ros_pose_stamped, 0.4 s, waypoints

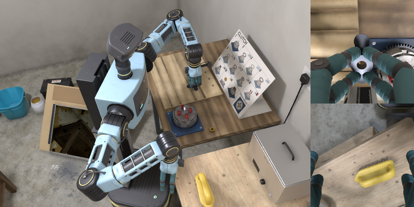R 340 -359 252, 0 0 -100, 0 100 0, 112, tips 19 -66 131, 19 66 131, -19 66 131, -19 -66 131. L 328 222 172, 1 1 -100, 46 -89 0, 1, tips 19 8 132, 19 -10 132, -19 -9 131, -19 9 131. Base. Camera 511 -887 1335, -23 61 -76, 96 26 -8
right_pose: {position: {x: 0.3400, y: -0.3593, z: 0.2518}, orientation: {x: -0.001, y: -1.000, z: 0.000, w: 0.000}}
right_gripper: {position: 0.1117}
right_thumb: {thumb_x: 0.0186, thumb_y: -0.0659, thumb_z: 0.1311}
right_index: {index_x: 0.0186, index_y: 0.0658, index_z: 0.1312}
right_middle: {middle_x: -0.0186, middle_y: 0.0658, middle_z: 0.1312}
right_ring: {ring_x: -0.0186, ring_y: -0.0658, ring_z: 0.1312}
left_pose: {position: {x: 0.3280, y: 0.2222, z: 0.1719}, orientation: {x: -0.971, y: -0.239, z: -0.005, w: 0.003}}
left_gripper: {position: 0.0012}
left_thumb: {thumb_x: 0.0190, thumb_y: 0.0078, thumb_z: 0.1319}
left_index: {index_x: 0.0186, index_y: -0.0095, index_z: 0.1321}
left_middle: {middle_x: -0.0186, middle_y: -0.0094, middle_z: 0.1313}
left_ring: {ring_x: -0.0186, ring_y: 0.0085, ring_z: 0.1310}
base: {forward: 0.0000, left: 0.0000, turn_left: 0.000}

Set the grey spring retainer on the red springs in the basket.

right_pose: {position: {x: 0.3402, y: -0.3602, z: 0.2515}, orientation: {x: -0.001, y: -1.000, z: -0.001, w: -0.001}}
right_thumb: {thumb_x: 0.0186, thumb_y: -0.0658, thumb_z: 0.1312}
right_index: {index_x: 0.0186, index_y: 0.0657, index_z: 0.1312}
right_middle: {middle_x: -0.0186, middle_y: 0.0657, middle_z: 0.1312}
right_ring: {ring_x: -0.0186, ring_y: -0.0657, ring_z: 0.1312}
left_pose: {position: {x: 0.3087, y: 0.1054, z: 0.1705}, orientation: {x: -0.969, y: -0.248, z: 0.002, w: -0.001}}
left_gripper: {position: 0.0000}
left_thumb: {thumb_x: 0.0188, thumb_y: -0.0001, thumb_z: 0.1283}
left_index: {index_x: 0.0186, index_y: 0.0024, index_z: 0.1271}
left_middle: {middle_x: -0.0186, middle_y: -0.0005, middle_z: 0.1273}
left_ring: {ring_x: -0.0186, ring_y: 0.0004, ring_z: 0.1273}
base: {forward: 0.0001, left: 0.0000, turn_left: 0.000}
